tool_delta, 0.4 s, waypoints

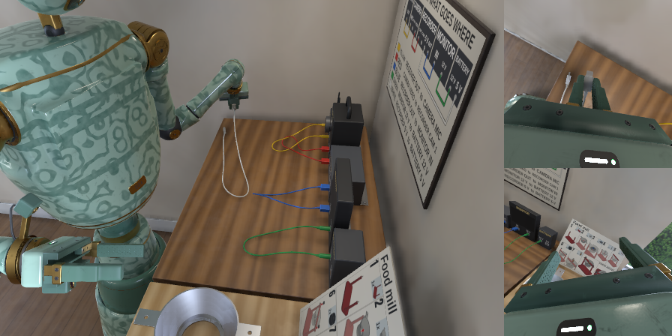R -200 425 325, 99 9 4, 9 -62 -78, 110. L -93 670 1257, -5 88 48, 99 0 12, 16. Base. Camera 1632, -2 62 79, 100 3 0

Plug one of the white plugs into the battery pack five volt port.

R500500500 L510500482501500500484 B500500500
